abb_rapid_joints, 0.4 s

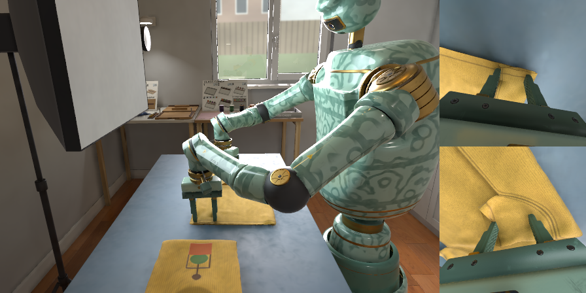R joints 61 37 -67 102 100 -114 36, 464 -174 17, -3 2 -100, 87 -50 -3, 60. L joints 63 21 -62 84 98 -121 4, 517 118 17, -4 0 -100, 100 1 -4, 47. Torso joints 280. Base. Camera 439 844 461, 4 -95 -30, -100 -3 -2
T_ROB_R: MoveAbsJ [61.2,37.2,-67.3,102.2,99.9,-114.2,35.8], vmax, fine, tool0;
T_ROB_R: g_MoveTo 60.4;
T_ROB_L: MoveAbsJ [62.8,21.3,-62.3,83.8,98.1,-121.1,4.4], vmax, fine, tool0;
T_ROB_L: g_MoveTo 47.0;
Set_torso [280.4];
Set_base [0.0,0.0,0.0];

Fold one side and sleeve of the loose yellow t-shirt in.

T_ROB_R: MoveAbsJ [60.9,36.8,-67.8,103.2,100.3,-115.1,37.8], vmax, fine, tool0;
T_ROB_R: g_MoveTo 75.5;
T_ROB_L: MoveAbsJ [62.2,22.2,-62.8,85.7,98.5,-121.2,5.6], vmax, fine, tool0;
T_ROB_L: g_MoveTo 58.0;
